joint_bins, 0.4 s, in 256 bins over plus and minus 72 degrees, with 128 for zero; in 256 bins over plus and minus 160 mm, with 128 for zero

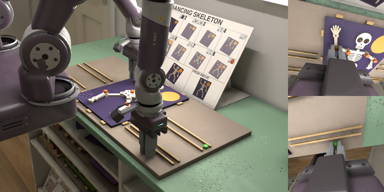R joints 26 23 37 124 -4 -4 -23, 270 -291 30, 1 0 -100, 0 -100 0, 13. L joints -13 41 28 75 0 36 14, 497 84 53, 0 0 -100, 0 -100 0, 13. Torso joints 709. Base. Camera -231 -925 610, 54 71 -46, 80 -60 2

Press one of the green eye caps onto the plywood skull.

128 128 128 128 128 128 129 0 128 128 128 128 128 128 128 0 128 128 128 128
